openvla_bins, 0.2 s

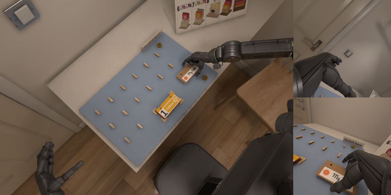R 204 -132 919, -31 59 74, -74 -64 20, 46, tips 12 -1 105, 13 79 106, 5 36 62, -8 33 55, -18 33 50. L -211 147 501, 46 -83 30, 89 44 -13, 81, tips 13 10 103, 18 -89 104, 3 -89 105, -11 -90 102, -24 -88 86. Camera 868, 3 -33 -94

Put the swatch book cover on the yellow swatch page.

127 129 133 127 127 128 138 128 129 128 128 126 128 128 128 128 128 128 128 128 128 128 128 128 128 128 128 128 255 128 128 128 128 128 128 128 128 128 128 128 128 128 128 128
